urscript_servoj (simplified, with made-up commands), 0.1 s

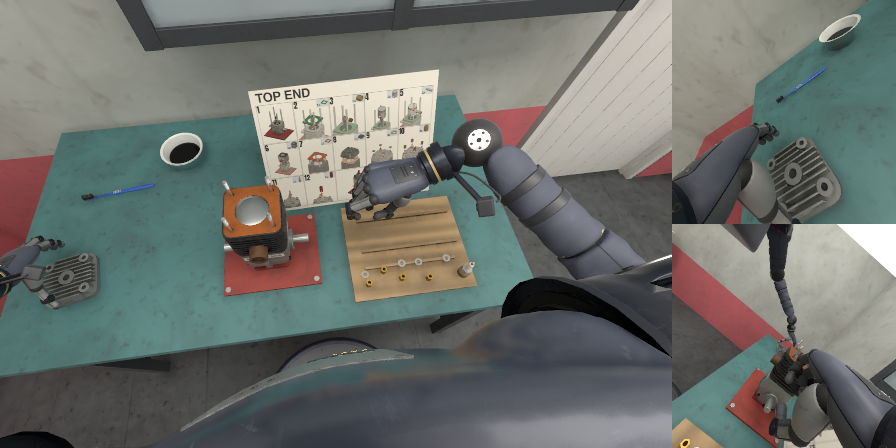R joints 1 43 -13 117 98 -72 -65, 359 -142 215, 0 42 -91, 1 91 42, 16, tips 17 25 107, 17 69 108, 6 43 74, -10 40 66, -21 39 59. L joints 17 67 -47 76 60 -22 18, 492 518 47, 0 0 -100, -100 -7 0, 96, tips 15 26 115, 21 -120 116, 4 -120 117, -12 -121 113, -28 -116 93. Torso joints 769. Base. Head -16 63. Camera 110 -17 732, 43 -12 -89, -27 -96 0
right: servoj([0.0224, 0.7494, -0.2233, 2.0340, 1.7088, -1.2651, -1.1360])
right: rq_move(212)
right: set_thumb([0.017, 0.025, 0.107])
right: set_index([0.017, 0.069, 0.108])
right: set_middle([0.006, 0.043, 0.074])
right: set_ring([-0.010, 0.040, 0.066])
right: set_little([-0.021, 0.039, 0.059])
left: servoj([0.2924, 1.1663, -0.8121, 1.3259, 1.0459, -0.3924, 0.3123])
left: rq_move(0)
left: set_thumb([0.015, 0.026, 0.115])
left: set_index([0.021, -0.120, 0.116])
left: set_middle([0.004, -0.120, 0.117])
left: set_ring([-0.012, -0.121, 0.113])
left: set_little([-0.028, -0.116, 0.093])
set_torso([0.769])
set_base([0.000, 0.000, 0.0000])
set_head([-0.2770, 1.1019])

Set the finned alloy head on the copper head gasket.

right: set_thumb([0.018, 0.025, 0.107])
left: servoj([0.3017, 1.1247, -0.8256, 1.2692, 1.0604, -0.3697, 0.2714])
left: set_little([-0.029, -0.116, 0.093])
set_base([0.000, 0.000, -0.0003])
set_head([-0.2784, 1.1020])
